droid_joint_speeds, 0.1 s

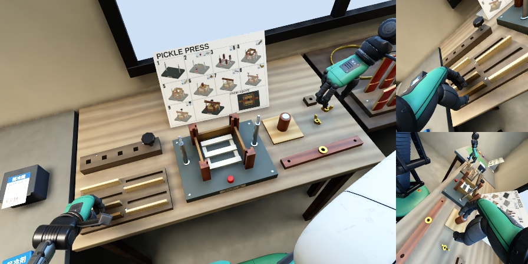R joints 106 61 -109 79 134 -76 -83, 494 -296 197, 0 0 -100, -4 100 0, 43, tips 15 18 125, 24 76 126, 6 76 126, -10 40 66, -22 39 60. L joints 52 105 -79 111 76 -23 18, 382 489 70, -1 0 -100, -100 -1 1, 19, tips 15 -30 124, 24 -64 126, 6 -64 125, -10 -40 66, -22 -39 60. Torso joints 305. Base. Camera 70 183 796, 59 -6 -81, -24 -97 -10

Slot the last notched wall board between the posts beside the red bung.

[0.00, 0.00, 0.00, 0.00, 0.00, 0.00, 0.00, 0.55, 0.000, 0.000, 0.000, 0.000, 0.000, 0.000, 0.000, 0.000, 0.000, 0.000, 0.000, 0.000, 0.000, 0.000, 0.000, -0.03, -0.07, -0.06, -0.06, -0.10, 0.08, 0.07, 0.80, 0.000, 0.000, 0.000, 0.000, 0.000, 0.000, 0.000, 0.000, 0.000, 0.000, 0.000, 0.000, 0.000, 0.000, 0.000, 0.000, 0.000, 0.000, 0.00]
